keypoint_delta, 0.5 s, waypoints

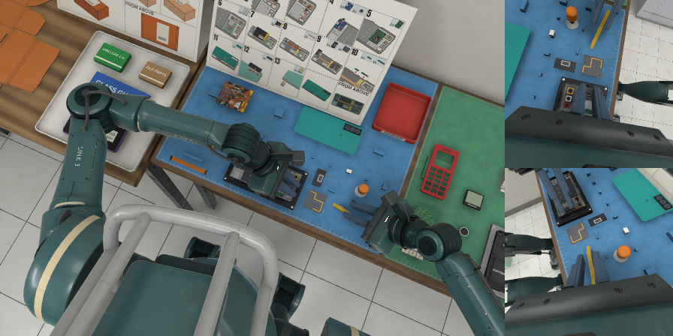R 213 912 174, -56 72 41, 58 -1 81, 17. L 80 914 229, 52 82 -22, -39 0 -92, 12. Base. Camera 949, -1 96 29, 100 1 0

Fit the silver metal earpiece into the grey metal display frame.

L501503501501501503497501494 B500500500
